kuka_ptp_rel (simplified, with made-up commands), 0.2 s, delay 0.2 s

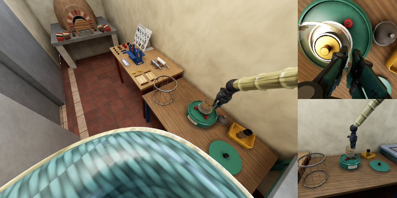R joints 115 5 24 86 -40 -39 31, 818 -64 931, 0 0 -100, 16 -99 0, 9. Torso joints 781. Base. Camera 107 49 1622, 46 40 -80, 66 -75 0

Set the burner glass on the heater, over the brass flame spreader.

PTP_REL {A1 -0.09, A2 -0.11, A3 -0.07, A4 -0.12, A5 -0.01, A6 -0.03, A7 0.04}
GRIP(29.1)
